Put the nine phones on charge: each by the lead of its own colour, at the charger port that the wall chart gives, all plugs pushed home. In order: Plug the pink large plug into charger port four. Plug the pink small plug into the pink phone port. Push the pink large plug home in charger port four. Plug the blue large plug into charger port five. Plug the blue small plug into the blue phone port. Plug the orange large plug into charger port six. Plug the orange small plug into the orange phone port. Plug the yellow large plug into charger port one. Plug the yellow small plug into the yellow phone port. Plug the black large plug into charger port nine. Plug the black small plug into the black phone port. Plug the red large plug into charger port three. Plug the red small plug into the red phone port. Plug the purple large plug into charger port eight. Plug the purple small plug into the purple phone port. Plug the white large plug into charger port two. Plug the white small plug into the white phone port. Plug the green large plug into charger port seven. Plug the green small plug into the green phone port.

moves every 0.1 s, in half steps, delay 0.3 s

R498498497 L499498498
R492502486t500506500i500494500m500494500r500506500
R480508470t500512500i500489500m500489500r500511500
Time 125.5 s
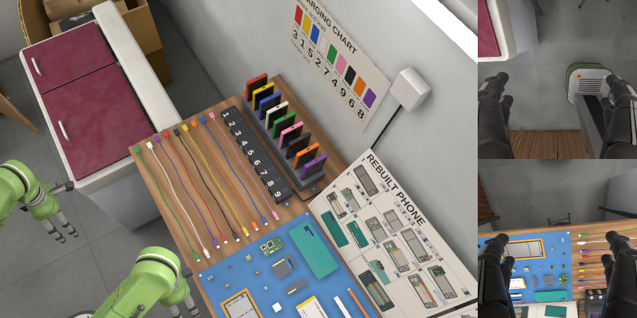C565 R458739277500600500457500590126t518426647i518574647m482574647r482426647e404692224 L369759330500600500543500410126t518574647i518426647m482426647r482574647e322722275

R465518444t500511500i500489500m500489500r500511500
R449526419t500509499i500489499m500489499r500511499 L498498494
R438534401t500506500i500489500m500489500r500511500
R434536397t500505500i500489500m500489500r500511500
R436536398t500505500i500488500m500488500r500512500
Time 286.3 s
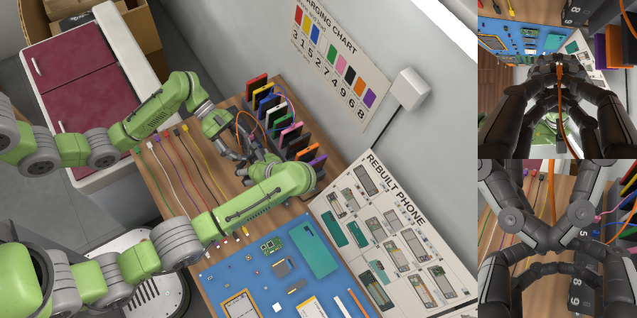C565 R502754364457577548575500566005t518490631i518510631m482506630r482494630e460710298 L498741366565542437571495570001t518511645i518494646m482495648r482504648e394745373

Rt500491500i500508499m500510500r500490500 Lt500473484i500539471m500544465r500457465
Rt500488501i500511500m500511501r500489501 Lt500479489i500532480m500537475r500464475
Rt500489501i500507500 Lt500485493i500524487m500529483r500472483
Rt500497500i500502500 Lt500487494i500522489m500527485r500474485
Rt500502499r500498500 Li500522488
Rm500501500
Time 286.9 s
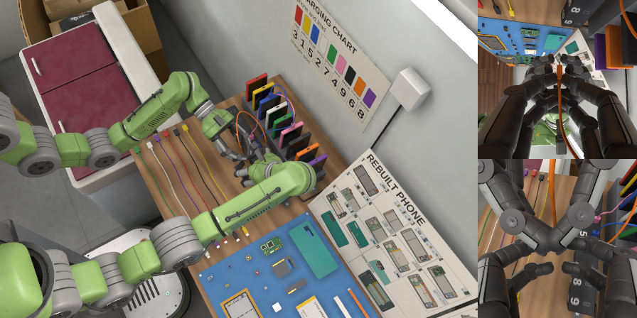C565 R502754364457577548575500566025t518479631i518520631m482517630r482483630e460710298 L499741366565542437571495570001t518511646i518494646m482495648r482504648e394745373

Rt500503500
hold
hold
hold
R501496492
R508490481
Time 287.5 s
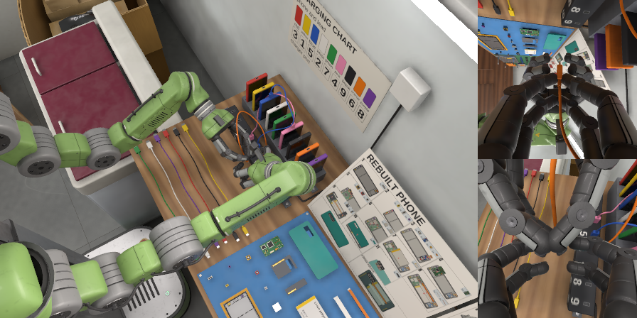C565 R502754364457577548575500566024t518480631i518520630m482520631r482480630e460710298 L499741366565542437571495570002t518512646i518493647m482495649r482505648e394745373

R519480463
R531470444
R537468439504504502500e525482474 L502498499500496500500e503496500
R537474447508508504500 L509496498500488503500e500498493
R531486461512512506500 L519496498500476510500e500500487
R520496480514514505500 L530496497501466514500e506498481
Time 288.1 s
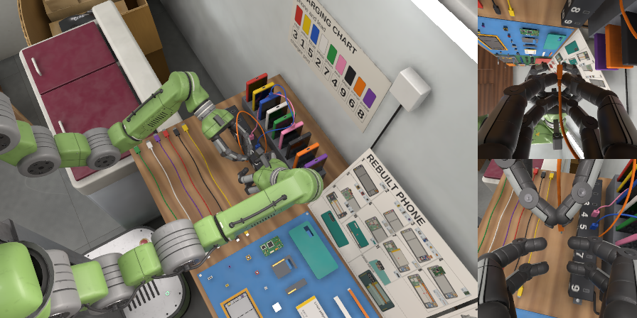C565 R507749356458576549575500566024t518480631i518520630m482520631r482480630e463706293 L499741366565542437571495570002t518512646i518493647m482495649r482505648e394745373

R511504492515514506500 L539494498500458517500t500484493i500524487m500529483r500471483e512496479
R511506494515516506500 L540490500500454517500t500481491i500528483m500534479r500467479e518492477
R512506496515516506500 L540490500500454517500t500478489i500532479m500537475r500464475e523488478
R512504496515516506500 L542490499502454519500t500475486i500536475m500541470r500460470e532482476
R510506497515516506500 L543492497502452519500t500473484i500539471m500544466r500457466e538478474
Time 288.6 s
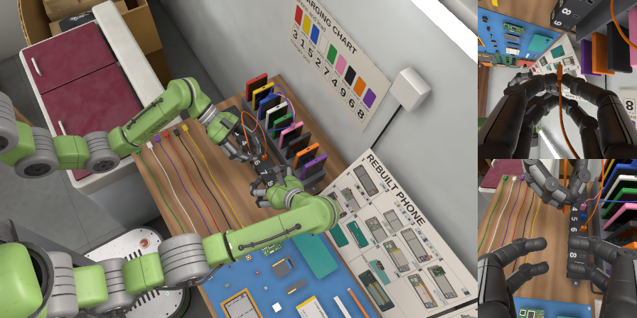C565 R515748349461567563583497555024t518480631i518520630m482520631r482480630e465709287 L508741367576551460545503589002t518511646i518493647m482495649r482504648e396744369

R510506497515516506500 L544492499502452519500t500471481i500542467m500546461r500454461e545472473
R510506497515516506500 L543492500502452519500r500454462e552466476
R509506496516516505500 L543492500502452519500t500471482e558460474
R510506497516516505500 L542492499502454519500e562452473
R510506497515516506500 L543490497502454519500e567442472
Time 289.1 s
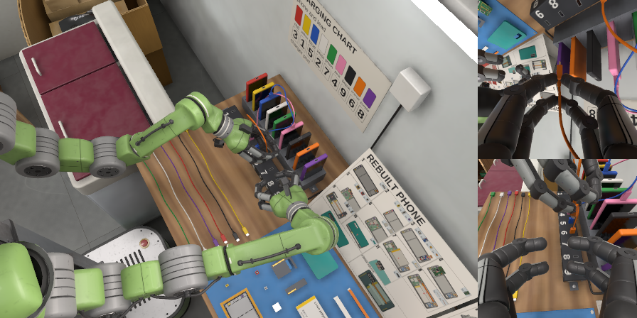C565 R518749348466556576590496543024t518480631i518520630m482520631r482480630e463715282 L519739368576564490508507599001t518510645i518493647m482495648r482504648e406737362

R510504497515516506500 L543492500502454519500e570434473
R509506498515516506500 L544492502502454516500e572426473
R509506498515516506500 L545494506501462514500e567422479
R509506498515514506500 L546494515500474510500e560424493
R509504498516514505500 L548498524501486504500e551430504
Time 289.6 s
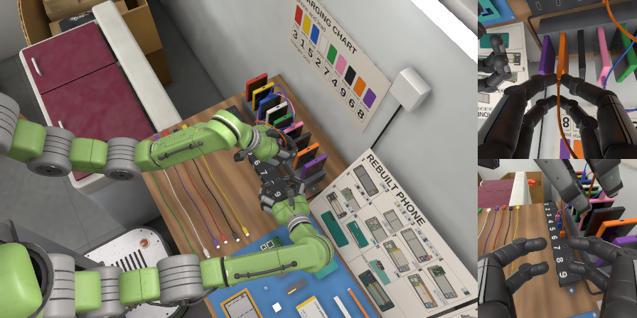C565 R522751348475543587596496529024t518480631i518520630m482520631r482480630e461720279 L531738369562576520466503594001t518510645i518493647m482495648r482504648e424722355

R507504500514514505500 L550500530e543436510
R504504499511512504500e496508498 L542500529e538444514
R504502499510510503500 L530500523e527454512
R502502499507508502500 L515500514e516468508
R502502499507508502500 L504504505e508486504
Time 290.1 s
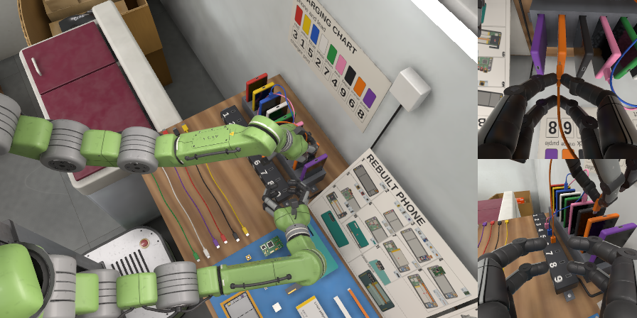C565 R526752347485530594599498516024t518480631i518520630m482520631r482480630e458725277 L545738374553579530450500587001t518510645i518493647m482495648r482504648e436704355

Re500504500 L498504501t500474485i500540471m500544466r500457466e504498502
R497500500503502500500 Lt500480489i500533479m500537475r500463475
Lt500486493i500524486m500529483r500471483
Lt500487494i500522488m500527485r500474485
hold
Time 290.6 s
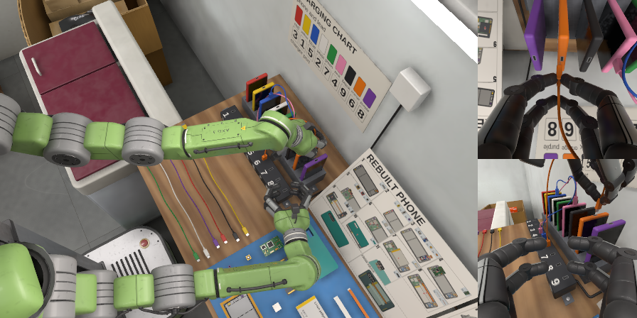C565 R527753347491524597600500510024t518480631i518520630m482520631r482480630e457726276 L549740376553579530450500587001t518510645i518493647m482495648r482504648e438701356

hold
L493498500
R495496504 L491498502
L492498503
hold
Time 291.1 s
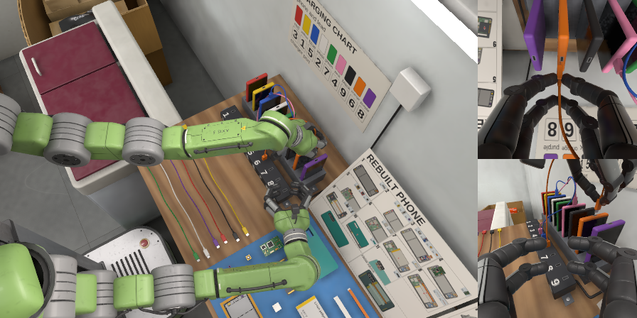C565 R527753347491524597600500510024t518480631i518520630m482520631r482480630e457726276 L549740376553579530451500587002t518512646i518493647m482495649r482505648e438701356

hold
hold
L493500500501504492500
L490502500504506485500
L488506501504504485500t500484493i500524486m500529482r500471483
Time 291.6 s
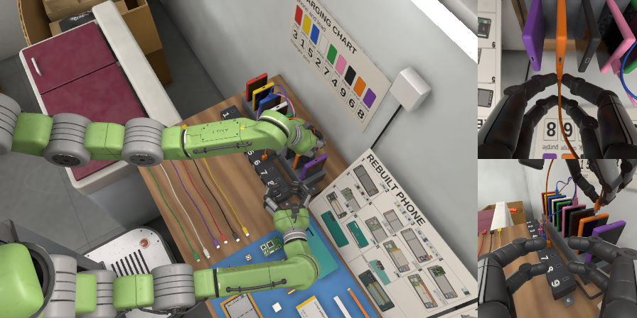C565 R527753348491524597600500510024t518480631i518520630m482520631r482480630e456726276 L548740376553579530451500587002t518512646i518493647m482495649r482505648e438702356

L493504500503502490500t500485494i500523488m500528484r500473484
L496506501t500486494i500522488m500527484
R497498500 L498506501
L497512500
L496514501
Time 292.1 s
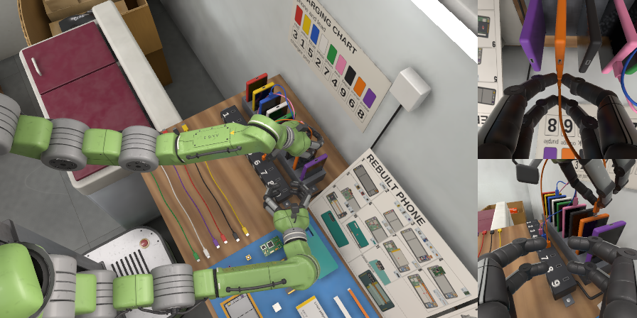C565 R527752348491524597600500510024t518480631i518520630m482520631r482480630e456726276 L547741376561573530453503588002t518512646i518493647m482495649r482505648e433712356

L494518502t500484492i500524486m500529482r500471482
L494522505500500500500t500481491i500528483m500533479r500467479
L495528504t500478488i500532479m500537474r500463474
L495532504t501476486i500535475m500541470r500460470
Lt501473484i500539472m500544466r500457466
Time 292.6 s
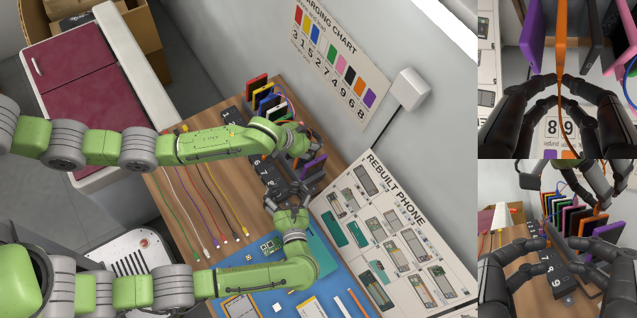C565 R527752347491524597600500510024t518480631i518520630m482520631r482480630e456726276 L547742376562572530453503588002t518511646i518494646m482495649r482505648e433713356

Lt501471482i500542467m500546461r500454461
L497522502
Li500542468
hold
L494520502i500541469m500545463r500455463
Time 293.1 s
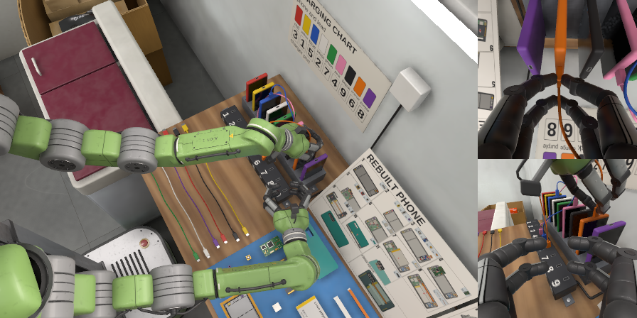C565 R527752347491524597600500510024t518480631i518520630m482520631r482480630e457726276 L548744377563572530453503588001t518510645i518494646m482495648r482504648e432713357

R498498497 L494512502t501479489i500531479m500535475r500466475
R497496490503502500500 L494504502t501494497i500509494m500510491r500490491
R495496486 L496500501501498502500t500505501i500492500m500491498r500510498
R494496485503500500500 L496498501502498503500t500506501i500490500m500489499r500512499
R494496485503500500500 L490496497502498503500t500507502i500490501
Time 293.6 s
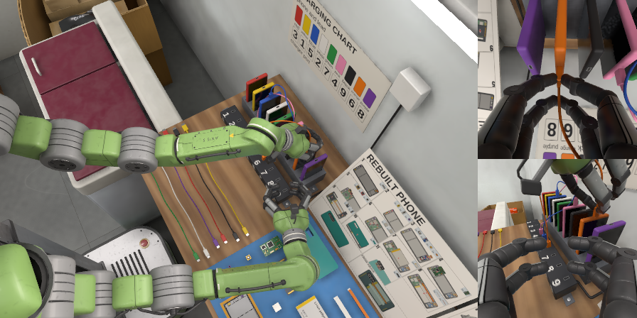C565 R527752346492523597600500509024t518480631i518520630m482520631r482480630e456726276 L547743377562573530453503588003t518511645i518492646m482495647r482505647e432713357

R494494485503502500500 L486496495500498503500t500504501m500493501
R492492479504502499500 L478500491498498507500t500501500i500498500m500497500
R490492473507502500500 L474498489497498510500t500499500i500501500
R490494467507502500500 L469498486496498511500
R490494467506502501500 L465498484494498509500
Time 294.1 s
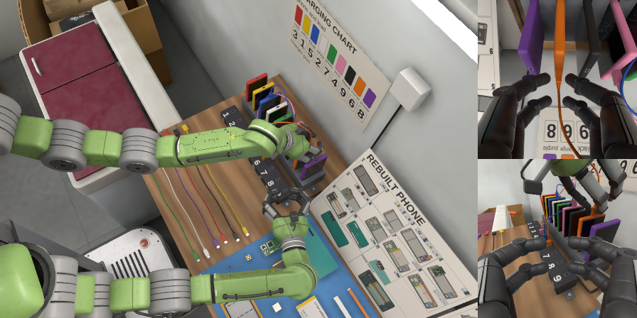C565 R526751341493520598600500507024t518480631i518520630m482520631r482480630e454727274 L544744375558575531452501588019t518517647i518482646m482484647r482517647e432713356

R491492469506502501500 L458496477494498509500
R490494470506502501500 L448488471496500508500
R490494477506502501500 L433480465
R492494483506502501500 L425470461498500504500
R494494485 L417462457
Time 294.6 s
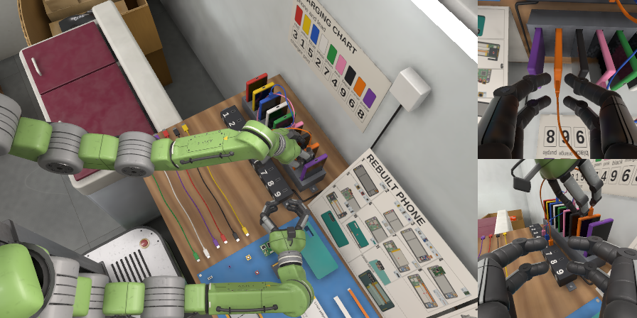C565 R524750333495515599600500505024t518480631i518520630m482520631r482480630e450729270 L535743370552580529451500587017t518516647i518484646m482484646r482517647e429716353

R495496486503500500500 L416456455
R495496486503500500500 L432466463
R496496488 L455476477
R497498492502500499500 L476488488
hold
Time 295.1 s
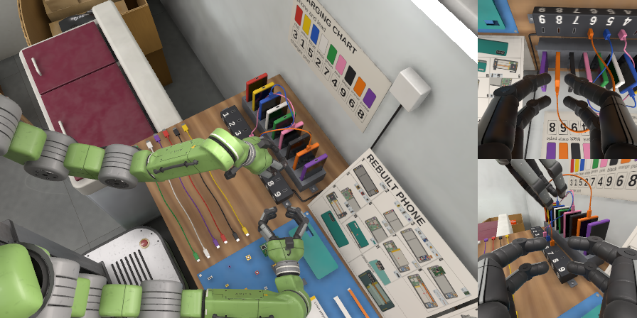C565 R523749328496511599600500504024t518480631i518520630m482520631r482480630e449729268 L515734359551581528451501587017t518516647i518484646m482483646r482517647e417723349

hold
R497498502 L498498501
Li500499500
Lt500508503i500492503m500492503r500508503
Lt500526505i500473505m500473505r500526505
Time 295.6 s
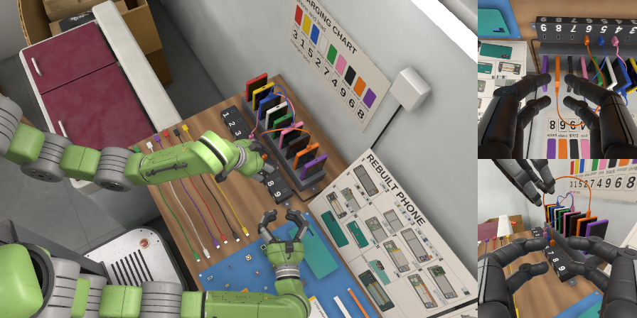C565 R523749328496510599600500504024t518480631i518520630m482520631r482480630e449729268 L513732357550582528451500587017t518516647i518484646m482483646r482517647e416722348

Lt500544503i500455503m500455503r500545503
Lt500545498i500452498m500452498r500548498
Lt500533495i500466495m500466495r500535495
Lt500517495m500482495
hold
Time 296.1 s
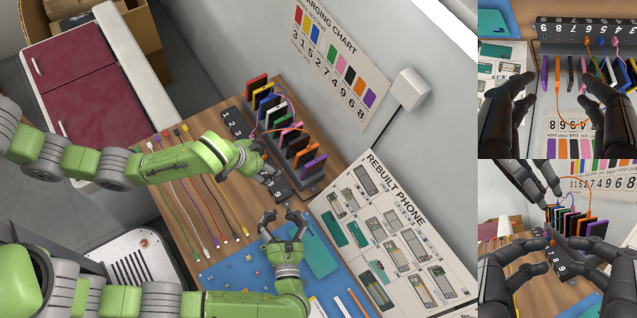C565 R523749328496510599600500504024t518480631i518520630m482520631r482480630e449729268 L513732357550582528451500587110t518563650i518437650m482437650r482563650e416722348

Li500497499
hold
R494498499 L494500502500498500500t500494501i500502500m500503500r500497500
R486498498500496500500 L482504509498492501500t500486500i500508500m500508500r500492499
R472498493500488500500 L463510518496484501500i500512500m500512500r500489499
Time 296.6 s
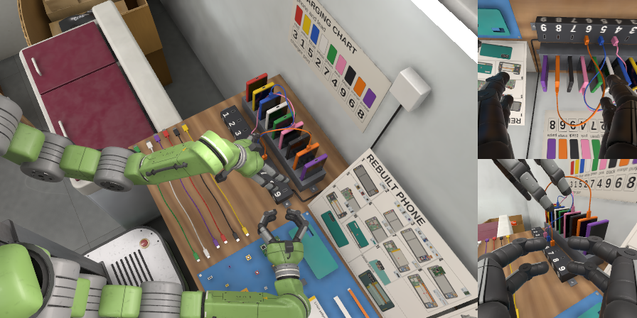C565 R523749328496510599600500504024t518480631i518520630m482520631r482480630e449729268 L513732357550582528451500587126t518574646i518426647m482426647r482574647e416722348

R449498489500476500500 L440520530491472502500t500491499i500510499m500511499r500490499
R428498484500464500500 L419530541490460503500t500495500i500510500m500511500r500489500
R416498481500458500500 L409534549488454504500t500496500i500511500m500511500r500488500
R417498480500458500500 L409536552488452504500t500496500i500512500m500512500r500488500
R435500484500466500500 L414542555486452505500t500495500i500511500m500512500r500488500
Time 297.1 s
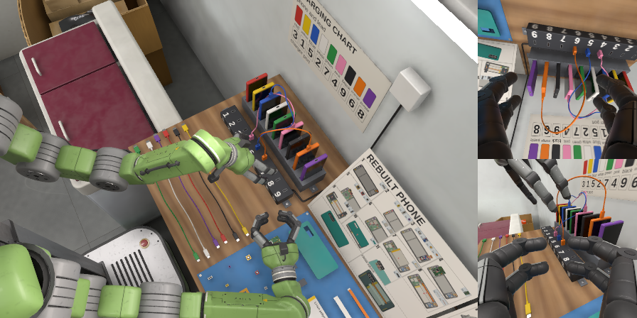C565 R513749325480510597598500520024t518480631i518520630m482520631r482480630e449728267 L501737363543584533435504576103t518559647i518440647m482441646r482560647e410727350

R458500491500476500500 L420546560486452505500t500493500i500511497m500512495r500488495
R478498497e507492502 L425550567486450505500t500492500i500511492m500512490r500488491
L429552571486448505500t500492500i500512487m500513485r500487485
R496500501499498498500 L430552573486448505500t500491496i500512486m500511488r500489488
L431552572486450505500t500491493i500511491m500511493r500490493
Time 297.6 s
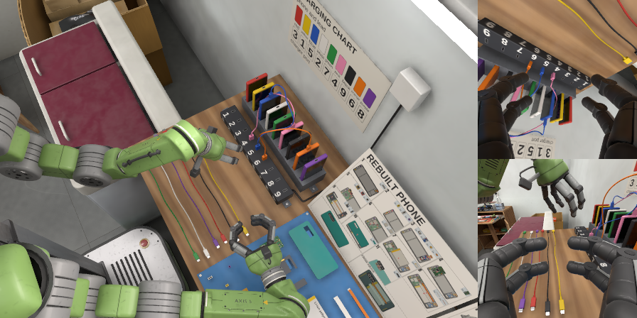C565 R498749321457510590590500543024t518480631i518520630m482520631r482480630e450724268 L479748379525589537409509540076t518550647i518458644m482460642r482540643e396731355

L431554572486450505500t500491490i500511496m500510498r500490498
L436554571488450504500t500489487i500510499m500511499r500489499
L440558573488452504500t500489491i500505500m500505500r500494500
L444560572488454504500t500491495i500505500m500505500r500495500
L447560573488454504500t500494498i500504500
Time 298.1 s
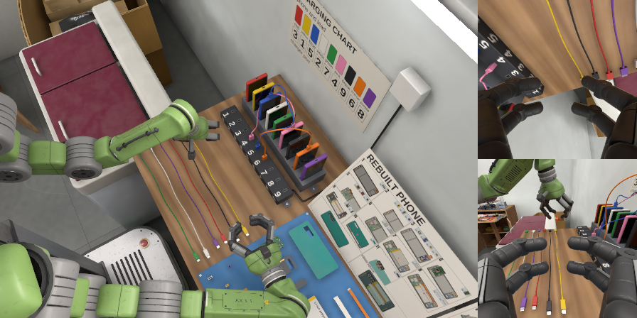C565 R498749321456511589590500544024t518480631i518520630m482520631r482480630e450724268 L461763398504594533401507493043t518535636i518475631m482477631r482524631e388733362

L451556567490458503500t500495499m500502500
L460542553492468503500t500494500
L472528536495478504500t500497500i500502499m500502499r500497499
L486512518498488501500t500494498i500508496m500508496r500491496
R497498500 Lt500497500i500501500m500500501r500500499
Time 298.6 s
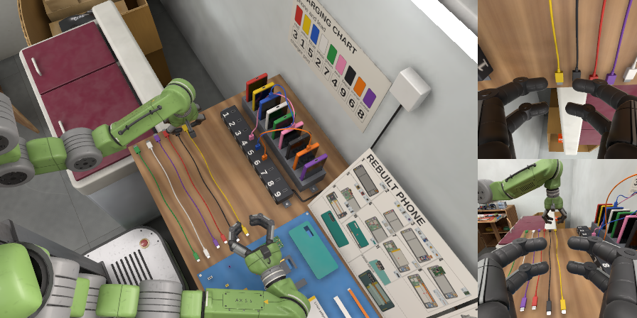C565 R498749321456511589590500544024t518480631i518520630m482520631r482480630e450724268 L447778415490597521411501455026t518523631i518481631m482481631r482519631e386734369

Lt500496499i500504499m500504499r500497499
Lt500500501i500496502m500496502r500505502
R497498500
hold
L500500500
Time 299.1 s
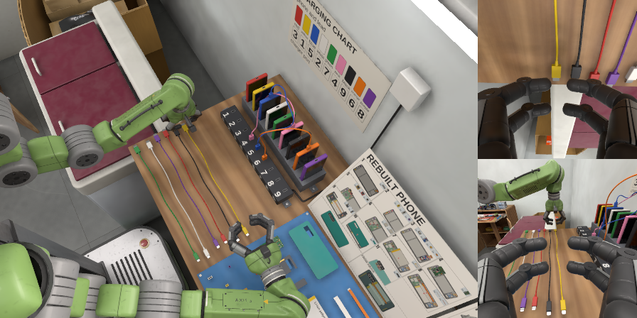C565 R498749321456511589590500544024t518480631i518520630m482520631r482480630e450724268 L446780417488597519413500450017t518518630i518485629m482485630r482515629e386734370

hold
L499500498
L499500498
hold
hold
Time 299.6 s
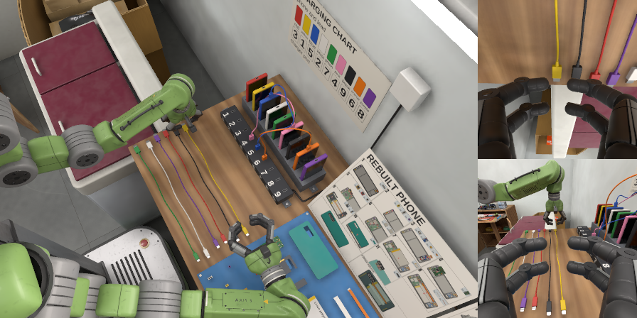C565 R498749321456511589590500544024t518480631i518520630m482520631r482480630e450724268 L446780417488597520413500450021t518519630i518482630m482482631r482518631e386734370

L493512510
L487528520
L487536522
L490536520
L493532510
L497524502
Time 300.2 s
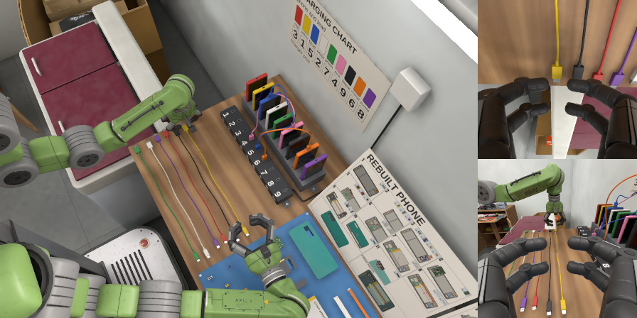C565 R498749321456511589590500544024t518480631i518520630m482520631r482480630e450724268 L445785420488597519413499450021t518519630i518482630m482482631r482518631e386736371

L500514500
L504508502
L509504506
L513504508
L516504511
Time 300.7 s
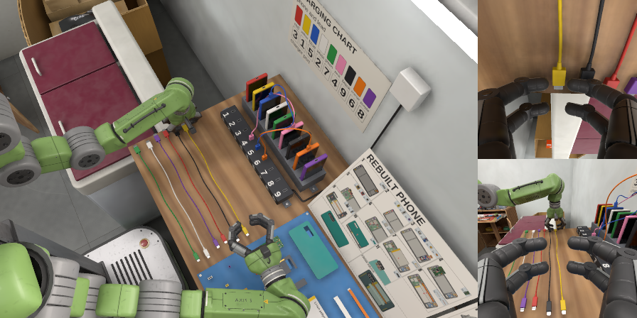C565 R498749321456511589590500544024t518480631i518520630m482520631r482480630e450724268 L444791422488597519413500450021t518518630i518482630m482482631r482518631e386738371

L516502511t500500501
L508502507
L501504502
hold
hold
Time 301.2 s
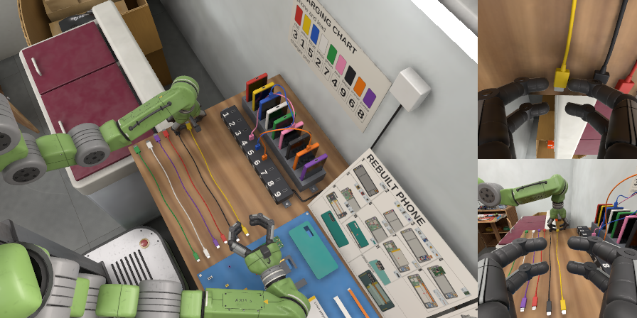C565 R498749321456511589590500544024t518480631i518520630m482520631r482480630e450724268 L449792424488597519413499450021t518519631i518482630m482482631r482518631e389737373

hold
hold
Rt500498502i500502502m500502502r500498502 Lt501501500
Rt500487511i500513511m500513511r500487511
Rt500470516i500532517m500533517r500467517
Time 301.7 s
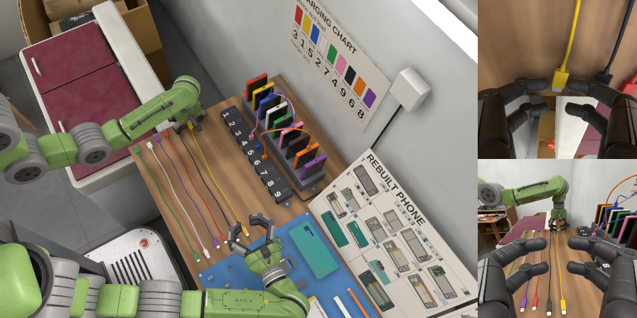C565 R498749321456511589590500544024t518480631i518520630m482520631r482480630e450724268 L449792424488597519413499450020t518518631i518482630m482482631r482518631e390737373

Rt500458514i500542514m500542514r500458514
Rt500463506i500537506m500537506r500463506
Rt500475500i500526499m500526499r500474499
Rt500487498 Lt499501501
Ri500506499
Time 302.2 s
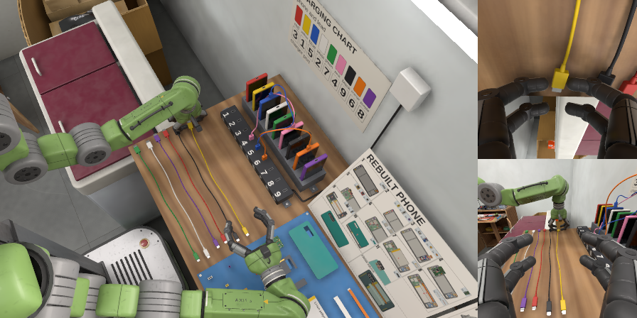C565 R498749321456511589590500544095t518445648i518555648m482555648r482445648e450724268 L449792424488597519413500450021t519518630i518482630m482482631r482518631e389737373

hold
hold
hold
R486498515500494493500t500508500i500494500m500494500r500506500 Lt500495500i500504500m500505500r500495500
R476496531498490481500t500513500i500488500m500488500r500512500
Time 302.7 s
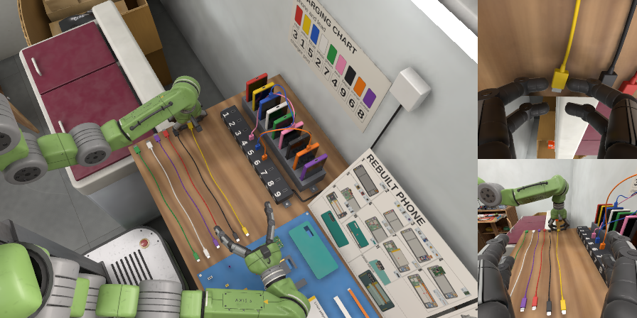C565 R498749321456511589590500544126t518426646i518574647m482574646r482426646e450724268 L449792424489597519413500450021t518518630i518482630m482482631r482518631e389737373

R473496548497488470500t500512500i500489500m500488500r500512500 Li500505500m500505500r500495500
R475494556497490462500t500509500i500489500m500489500r500511500 Lt500502500i500500501m500505500r500495500
R475494566496490455500t500506500i500489500m500489500r500512500 Li500499500m500505500r500495500
R474494572495490451500i500489500m500488500r500512500 Lm500505500r500495500
R473494573497492450500t500504500i500489500m500489500r500512500 Lm500505500r500495500
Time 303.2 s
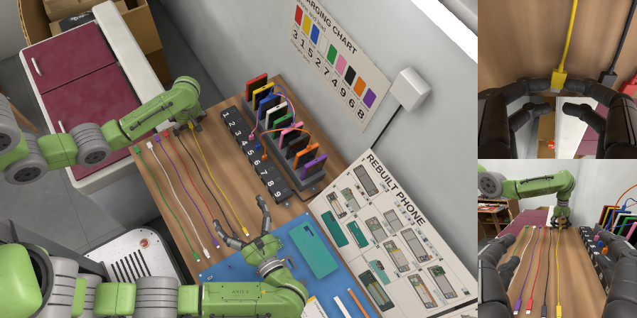C565 R493748330453522585584483551106t518440647i518561647m482561647r482439647e446726272 L449792424489597519413500450014t518515630i518485630m482487631r482513631e389737373

R474496572499494448500t500506500i500489500m500488500r500512500 Lm500505500r500495500
R475496569499494448500t500508500i500489500m500488500r500512500 Lt500499500i500501500m500501499r500499499
R477496565496494448500t500509500i500489500m500488500r500512500 Lt500496499i500504498m500504497r500497497
R477494560496494448500t500509500i500488500m500488500r500512500 L497492500t500495499i500506498m500505497r500495497
R477496555496496448500t500509500i500488500m500488500r500512500 L499482498
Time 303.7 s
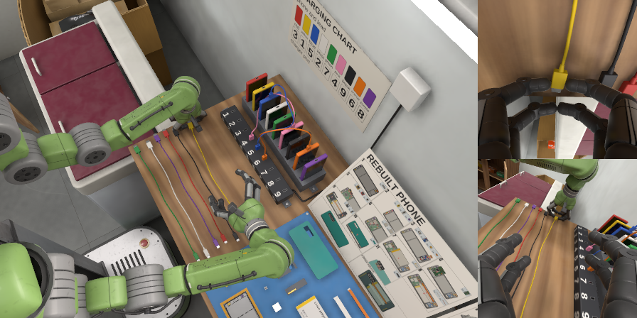C565 R488748348460543581567453557083t518447647i518546647m482545647r482456647e437732278 L449792424488597519413500450016t518516630i518484630m482493631r482507631e389737373

R475496549496496448500t500509500i500488500m500488500r500512500 L499468498499500498500
R475496544496496448500t500510500i500488500m500488500r500512500 L500460497496500498500t500496499i500506498m500505498r500495498
R475498539496496448500t500512500i500489500m500495500r500505500 L510458490488500494500m500505497
R473498538496496448500t500512500i500494500m500494500r500505500 L523462480478500487500t500496498i500507497m500506497r500494497
R472496536494496449500t500512500i500495500r500503500 L534468475468500481500t500496498
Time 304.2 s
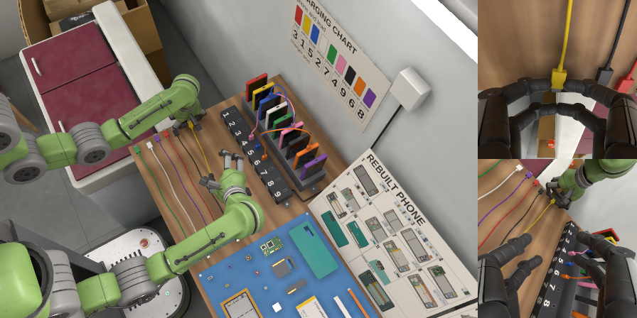C565 R482748365484562577531429563049t518463647i518528647m482526647r482475647e429737281 L449787424489598518413500450012t518514630i518486630m482494630r482506630e389735373

R471498535494494449500t500502499i500495499m500494499r500506499 L541472469460500477500t500495497i500509496m500507496r500493496
R471498537494494449500t500505498i500489497m500489497r500511497 L543472465456500475500t500494497m500508495r500492495
R472500539494494449500t500504500i500500499m500499500r500501500 L542474463455500474500i500511495m500509495r500491495
R475502539497494452500t500506500i500495499m500496499r500504499 L539474463455500474500t500493496i500512494m500510494r500490494
R477504540496494458500t500499501i500505501m500505501r500495501 L535474461456500475500
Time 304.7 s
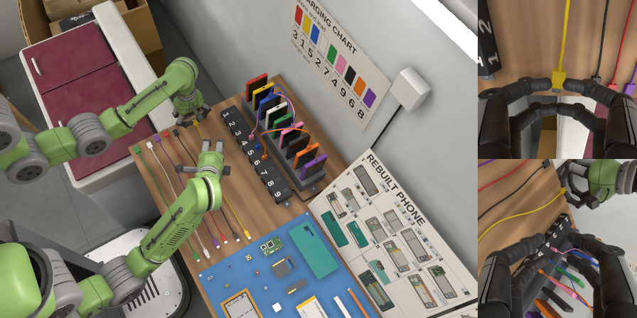C565 R476748375512567573492427568026t518475646i518517646m482518646r482483646e419742281 L459779416506599489413500450011t518513630i518486630m482494630r482506630e392728379

R483508538496494465500t501500500i500501500m500502500r500498500e494506505 L531474459456500475500e504496522
R490510533498496471500i500504501m500504501r500496501 L530476460459500476500
R497514522500498483500t500501500 L521484469468500481500
R501512514500498493500i500502501 L513488478478500487500
R502508503 L505494486487500492500
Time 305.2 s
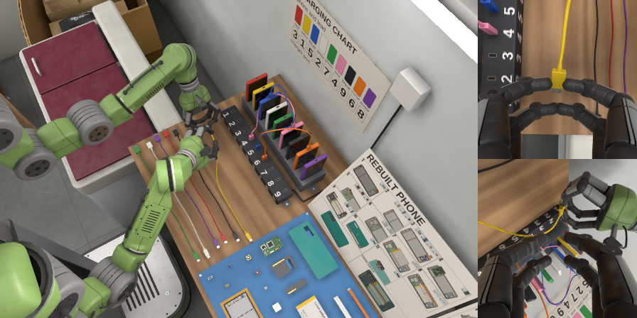C565 R471749385530563572465437569023t519479646i518517646m482518646r482482646e415745282 L468772406525586456413500451011t518513630i518486630m482494630r482506630e393725385

Re504510505 Le501498504
hold
R499498498
hold
hold
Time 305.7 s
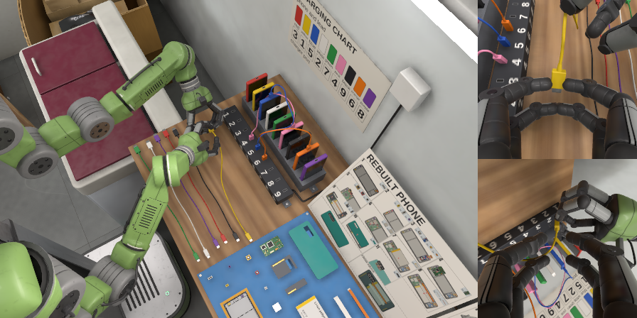C565 R472752388533561572461439569024t518480646i518519647m482519646r482481646e416747283 L471770402532577444413500451011t518513630i518486630m482494630r482506630e393724386

hold
R499510508502506496500e494490495 Le503488500
R502520519502510493500e492494499
R505526526504510495500e499502508
R509528528503508498500
R510522527
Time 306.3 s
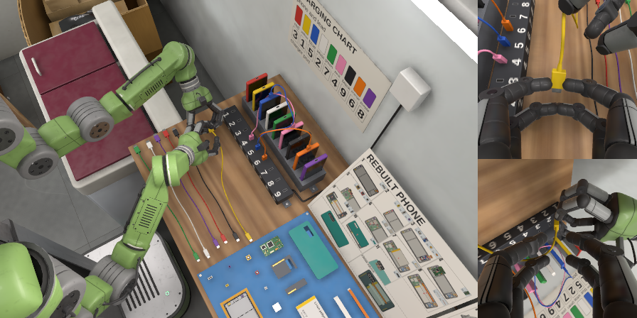C565 R472753389536560571462440570024t518480646i518520647m482520646r482480647e415746283 L471770402532576444413500450011t518513630i518486630m482494630r482506630e393723386

R511518522 L500498497
R509512516
R504508509
hold
R500500500
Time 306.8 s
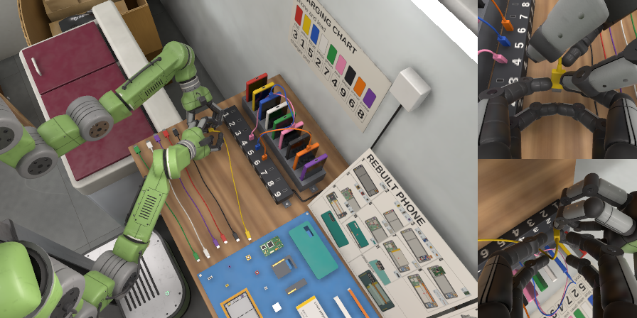C565 R475759396540559570464439571024t518480646i518520647m482520646r482480647e417747287 L471770402532576444413500450011t518513630i518486630m482494630r482506630e393723386

hold
hold
hold
hold
R499498496
